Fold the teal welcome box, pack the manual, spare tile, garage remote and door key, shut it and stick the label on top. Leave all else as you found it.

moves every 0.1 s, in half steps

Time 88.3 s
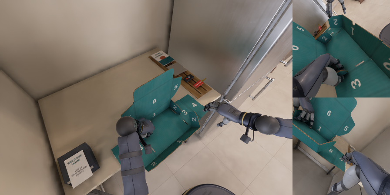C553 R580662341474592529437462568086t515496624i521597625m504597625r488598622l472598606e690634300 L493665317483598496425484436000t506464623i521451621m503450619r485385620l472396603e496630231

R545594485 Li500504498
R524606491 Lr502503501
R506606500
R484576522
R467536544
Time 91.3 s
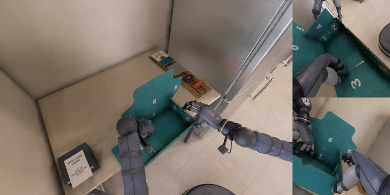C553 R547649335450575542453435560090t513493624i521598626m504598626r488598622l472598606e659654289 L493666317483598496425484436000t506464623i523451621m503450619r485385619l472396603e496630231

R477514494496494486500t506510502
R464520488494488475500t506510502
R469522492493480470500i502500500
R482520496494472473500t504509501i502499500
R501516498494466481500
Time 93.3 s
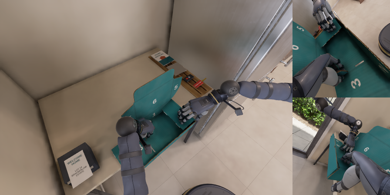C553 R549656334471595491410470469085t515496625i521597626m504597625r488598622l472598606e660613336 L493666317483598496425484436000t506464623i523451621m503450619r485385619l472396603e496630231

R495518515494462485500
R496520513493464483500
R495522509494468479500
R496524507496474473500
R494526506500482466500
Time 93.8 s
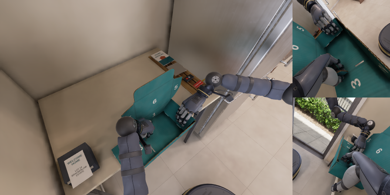C553 R549660337491597479421481441086t515496625i521597626m504597625r488598622l472598606e644613339 L493666317483598496425484436000t506464623i523451621m503450619r485385619l472396603e496630231

R492526506503488465500
R494518504504494476500
Rm500499501
Rm499499501
hold
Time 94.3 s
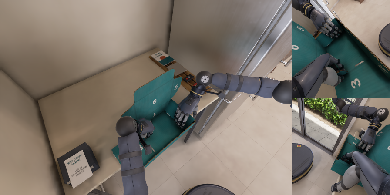C553 R549663337509598481423495437086t515496625i521597626m505597625r488598622l472598606e635611339 L493666317483598496425484436000t506464623i523451621m503450619r484384619l472396603e496630231

hold
Rt501508500i500496500m500501500r500493500
Rt503520501i501486502r499486501
Rt503529501i502485501r499496500
R499504504t503530498i500503499m500488499r500503500
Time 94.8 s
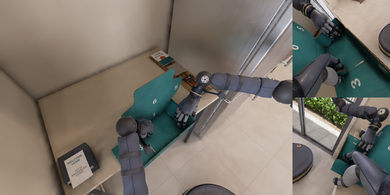C553 R548663337509598481423495437057t518520626i522587627m504598626r487591622l472598606e635611339 L493666317483598496425484436000t506464623i523451621m503450619r484384619l472396603e496630231

Rt503531494i499501499m499487500r501499499
Rt504530491i499486500m498494503r500486500
Rt504527489i500484500m499486498r497489501
Rt503527488m499486498r497486499
Rt502526488m501486498r497486498
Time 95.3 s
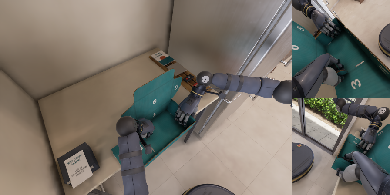C553 R550664338509598482423495437022t521544621i521581626m503582625r485581622l471598606e635611339 L493666317483598496425484436000t506464623i523451621m503450619r485385619l472396603e496630231

Rt501526487m501487497r498486498
Rt500526486m502487496r499486497
Rt499526486m501489497r501487497
Rt500526486i500495500m501492498r501490498
Ri500493499
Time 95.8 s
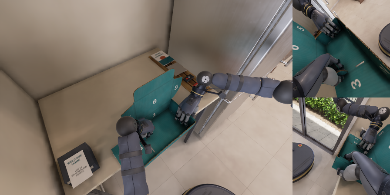C553 R550664338510598482423495436013t520546621i521575626m504574624r483573621l470597606e635611339 L493665317483598496425484436000t506464623i523451621m503450619r485385619l472396603e496630231

hold
hold
Rm501493498r500492498
Rm501492497r500491498
Rm501491497r501491497
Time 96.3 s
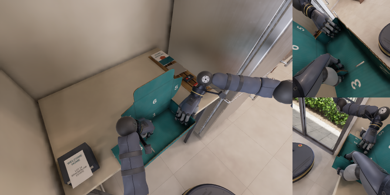C553 R550664338510598482423496436009t520547621i521572625m505571623r483570621l470597606e635611339 L493665317483598496425484436000t506464623i523451621m503450619r485385619l472396603e496630231

Ri500496499r501491497
Ri500494499m500494498
R488498498497502510500i500492498r500492498
R488498498494504519500
R488498498494504523500m500495498r500493498
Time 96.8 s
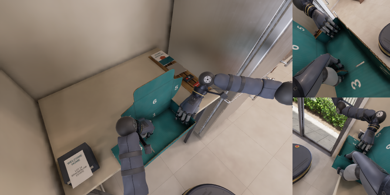C553 R550664338502598479423488437004t521548621i522568624m505567622r483566619l469597606e637613339 L493665317483598496425484436000t506464623i523451621m503450619r486385619l472396603e496630231

R490498499495502522500i500496499m500494497r501492497
Rm500492497r501491497 L502530494
R486496498498502506500i500495499
hold
hold
L501518498493502502500
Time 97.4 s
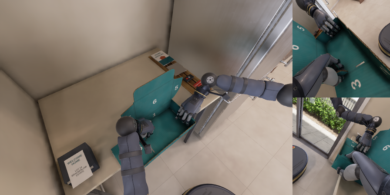C553 R550664337495597478424482437003t521549621i522568624m505567622r483565620l469597606e641615338 L493665317483598496425485436000t506464623i523451621m503450619r486386619l472396603e496630231

R489496501e501494504 L503508503497500501500
R501496509 L515502513497502501500
R521496519 L530500524r500499500
R536496526499506502500 L544500533497504501500
R543496531 L551502536r500501500
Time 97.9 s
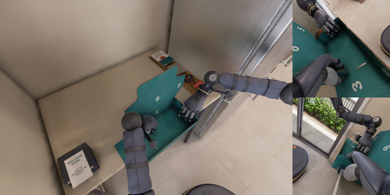C553 R554664341495597477424482438003t521549620i522568624m505567622r483565620l469597606e644614339 L497665321483598497424485436000t507464624i523451621m503451619r486387620l472396603e498630235

R544498531501506503500 L551502536498504499500i500504498m501503498
R543498531 L548502535
R543498531499506502500 L548502535500504500500
R541498530497506501500 L548502533
R524504523489502496500 L533502521
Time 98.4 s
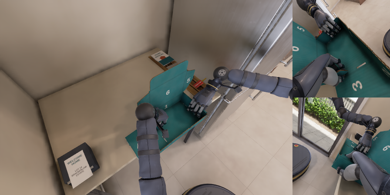C553 R568664349494597476422481440003t521549620i522568624m505567622r483565620l469597606e653613338 L510665331483598497423485438000t507464624i524451621m504451618r486389621l472396603e504629243

R504510512477498493500e461500504
R492514506470496488500
R492522506468498488500
R494528506466500487500i500496499m500494498r501494498l502500500
R496534507467500485500i500496499m500495498r501493497
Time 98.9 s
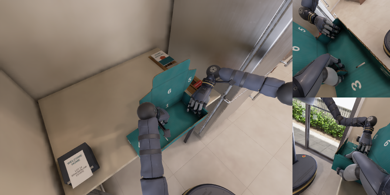C553 R567664349503590456426472439003t522546622i522566624m505564622r484561618l469599605e640613339 L511664331482598498423485438000t505464623i524451621m504451619r487389621l472396603e505628244

R498534506473504485500m500494497r501493497
R499534504m500493496r501492497
Rm500492496r502492496
hold
hold
R501534504t498519490i500498499m500494497r501494497l502499500
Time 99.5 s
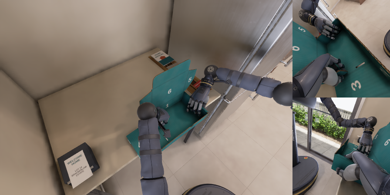C553 R567664349504589454427471438003t523546622i522566624m505562621r484559617l468599605e635613339 L511664331482598498423485438000t505464623i524451621m504451619r487389621l472396603e505629244

R501536504t499507497i500499500m500498499r500498499l501500500
Rt500499500i500501500m500501500r500501500l500501500
Rt499498500i500502500m500502500r500502500l500502499
Rt499498500i500504500m500504500r499504500l500502499
Rt498498500i500505501m500505501r499505501l500502499 L502508507
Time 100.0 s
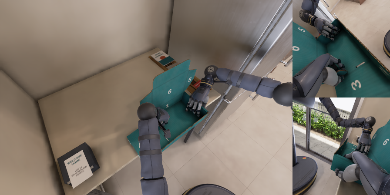C553 R566665350502589454426470439012t524540623i522569624m504565621r484561617l467601604e636613338 L511664330482598498423485438000t506464623i524451621m504451619r487389621l472396603e505629244

Rt494479501i500513501m500515503r500510503l501502499
R506532502t491464500i499521501m500523503r502523504l504503498
R504518499486506485500t492459499i499526500m500527502r502530504l505502499
R503504497492506485500t496473500i499518501m500521501r502524502l504502499
R500488494496506486500t499489501i500509500m500511501r502513500l504502498
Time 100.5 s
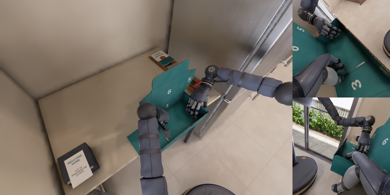C553 R566664350503589455424473441084t515498624i521598626m504596625r486592622l471605602e638613339 L511665331483598497423485438000t506464623i524451621m504451619r487389621l472396603e505629244

R497478491497504491500i500500499m500502501r501505499
R496480492497502495500i500497499m500498500l501501499 Li499504498
Ri500499499r500501500l499502499
R500498500l498502499 Lm501505497
Li499503499m501506497
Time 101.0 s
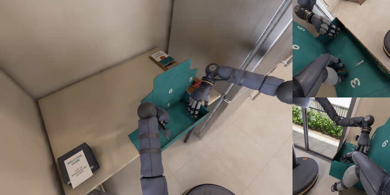C553 R566661349506589455422476442086t515496625i521598625m504597625r487598622l473604603e640612339 L511665331483598497423485438000t506463623i525451620m504449619r487389621l472396603e505629244

hold
hold
R499500497
R501498496
R501498496
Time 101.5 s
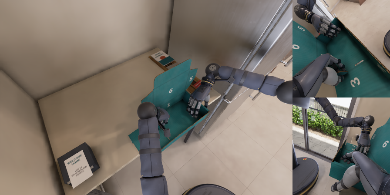C553 R566660348506589454422476442086t515496625i521598625m504597625r487597622l472603603e640612339 L511665331483598497423485438000t506463623i525452621m504449619r487389621l472396603e505629244

hold
hold
R502498501502500501500 Lt503484494
R504478501514502502500 L500500500t501492498i499501500m500503499l500499500
R508458501528504505500e560470511 L500498500t500501500i500499500m500499500
R510446501534506507500 L500496500t500502500i501498500m500498500l500499499
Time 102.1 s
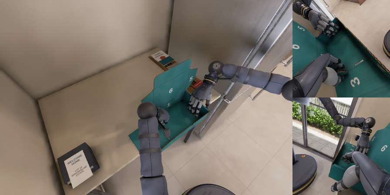C553 R567656349504593464421481441086t515496625i521598625m504597625r487597622l472603603e647609340 L511665331483598497423485438000t506464624i524451621m504449619r487389621l472396602e505629244

R511446499534506507500l499500500 L501486498t500503500i501497500m500497500
R509446499534504507500l500498501 L503448497t500503500i502496501m500496501l501500500
R500450500532504506500l500497501 L504414495t503509500i501489502m500489503r500501500l500499500e476470509
R463470498527506502500l500497501 L502406494500496500500t506517501i501480504m500481505r501503501e467460506
R421490497520506498500 L501420492503490499500t507524501i498475504m500478505r501503501l499501500e467466498
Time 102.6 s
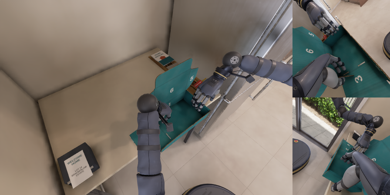C553 R568644350499600491419493441086t515496625i521598625m504597625r487597622l473598606e657601342 L512652331483598497423485438016t507472624i526442622m504440621r487390621l472394601e501623245

R398500498516506497500 L494456492505480497500t505527500i499470502m500469503e476490484
R399506499514506496500 L488488492508470496500t503521499i496476500m500476501r500502500
R435524498511506499500 L490502491510466495500t502512500i496484500m500484500
R475542498 L490502491512464496500i497493500
R498554499502500501500e496516494 L493502489511464497500t501501500
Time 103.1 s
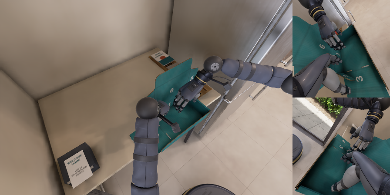C553 R546648350501600503416503445086t515496625i521598625m504597625r487597622l473595607e640603343 L509644328486599501442493419086t514504625i522403626m504403626r487393621l472399604e497626238

R502558501 L492502491509464497500i499499500
R500560500 L490504492509464497500
R498558499 L489504490511466497500
R500546500 L490502491511466497500
R502536501 L490502491510464495500
